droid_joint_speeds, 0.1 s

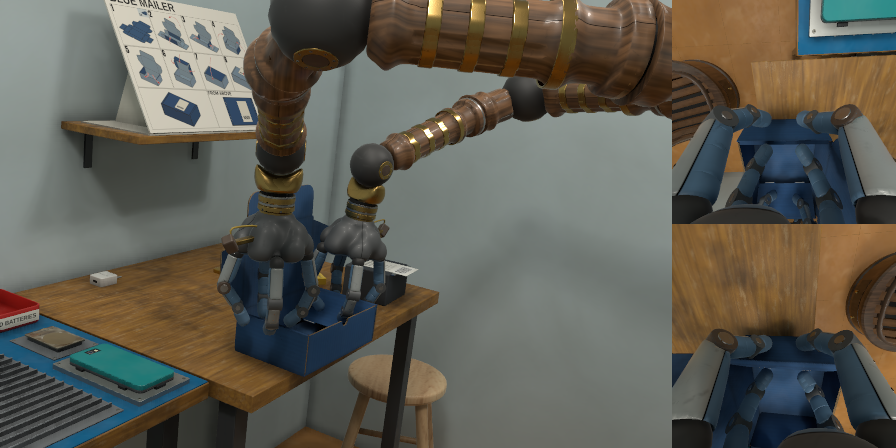R joints 29 85 -112 96 77 -64 -61, 695 -72 856, 10 4 -99, -67 74 -4, 61, tips 0 -36 179, 37 0 179, -1 44 179, -38 0 179. L joints 34 94 -116 94 92 -62 -80, 704 164 891, 0 -2 -100, 74 67 -1, 56, tips 0 37 179, 37 0 179, 0 -38 179, -38 0 179. Torso joints 372. Base. Camera 78 1113 1309, 47 -86 -21, -86 -50 11

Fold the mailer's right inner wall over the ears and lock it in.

[0.06, -0.07, 0.01, -0.07, 0.03, 0.10, -0.21, 0.70, 0.000, 0.000, 0.000, 0.000, 0.000, 0.000, 0.002, -0.024, 0.008, -0.039, 0.004, 0.000, 0.00, 0.00, 0.00, 0.00, 0.00, 0.00, 0.00, 0.68, 0.000, 0.000, 0.000, 0.000, 0.000, 0.000, 0.000, 0.000, 0.000, 0.000, 0.000, 0.000, 0.000, 0.000, 0.000, 0.00]
